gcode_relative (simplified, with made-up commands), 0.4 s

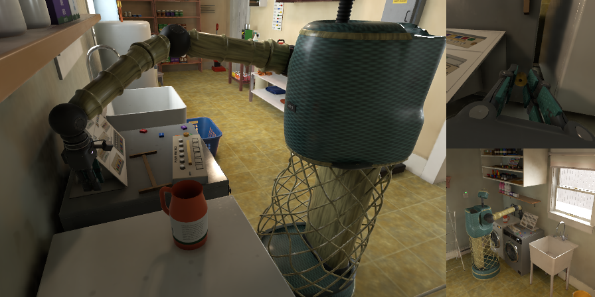R 907 48 86, -3 -17 -98, 17 97 -18, 22. Base. Camera 718 813 573, -26 -84 -47, -96 29 1

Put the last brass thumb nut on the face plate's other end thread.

G91 G1 X-71.9 Y20.3 Z21.7 A0.0 B0.0 C0.0 S0.0
